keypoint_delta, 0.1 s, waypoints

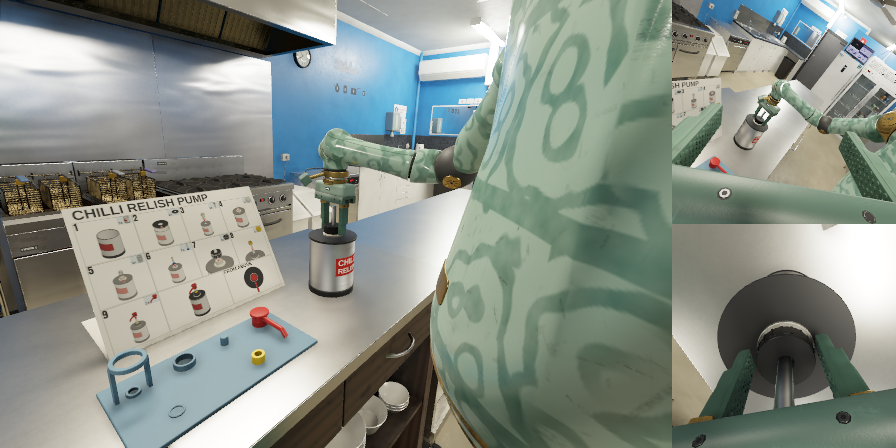R 1 245 814, 0 100 -1, -67 0 75, 58. L -259 -134 227, 31 7 95, 90 -35 -26, 110. Base. Camera 422, 1 28 96, 100 -3 0

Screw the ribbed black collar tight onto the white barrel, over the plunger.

R500500500500500500500500500 L500500500 B500500500
